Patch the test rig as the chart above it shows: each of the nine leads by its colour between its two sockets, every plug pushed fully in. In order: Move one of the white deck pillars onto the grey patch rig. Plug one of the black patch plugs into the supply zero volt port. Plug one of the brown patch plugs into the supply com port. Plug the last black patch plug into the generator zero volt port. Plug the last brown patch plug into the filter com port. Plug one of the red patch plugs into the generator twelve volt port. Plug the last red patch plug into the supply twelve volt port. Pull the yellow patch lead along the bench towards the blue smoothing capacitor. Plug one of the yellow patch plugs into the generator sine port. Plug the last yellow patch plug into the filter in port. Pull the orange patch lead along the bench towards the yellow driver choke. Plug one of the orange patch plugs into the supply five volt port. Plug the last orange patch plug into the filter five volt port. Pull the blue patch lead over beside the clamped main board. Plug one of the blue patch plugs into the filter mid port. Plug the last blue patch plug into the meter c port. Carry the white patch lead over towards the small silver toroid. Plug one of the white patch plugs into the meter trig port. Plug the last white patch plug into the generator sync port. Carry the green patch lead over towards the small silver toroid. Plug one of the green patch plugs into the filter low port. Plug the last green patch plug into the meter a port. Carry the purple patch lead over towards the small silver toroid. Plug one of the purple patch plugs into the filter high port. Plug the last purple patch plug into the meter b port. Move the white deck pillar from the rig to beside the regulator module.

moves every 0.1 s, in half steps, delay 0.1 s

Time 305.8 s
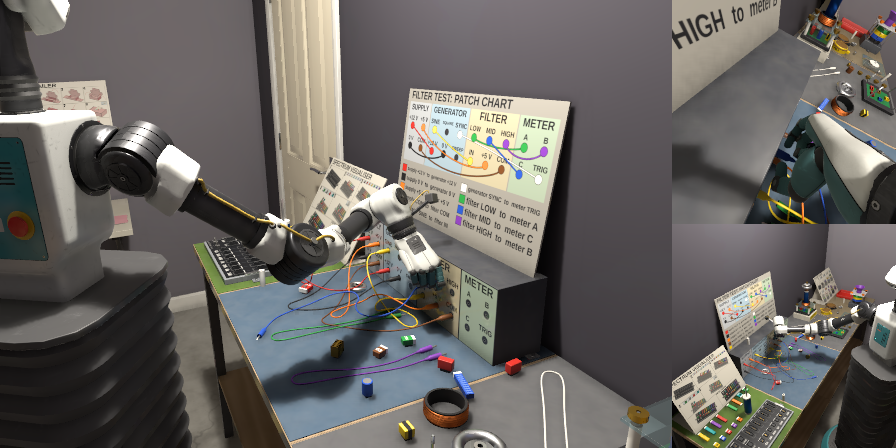C517 R549631530516595526543517411013t517528606i517566608m507545570r490541561l478540556e475589480

R446472518491444512500
R444484522491436512500r500500502
R445490523491436512500r500501501l501500501
R445494520491436512500r500501501
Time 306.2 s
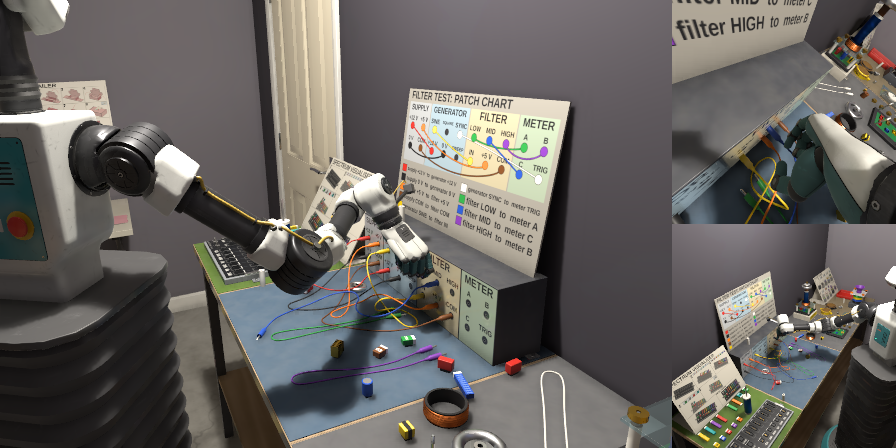C517 R538626533501597524570516431011t518529606i518565608m507544574r490539565l478540558e477589471

R445498520491436512500
R446500518490436510500l500499501
R446500518492436509500
R446502518493434510500
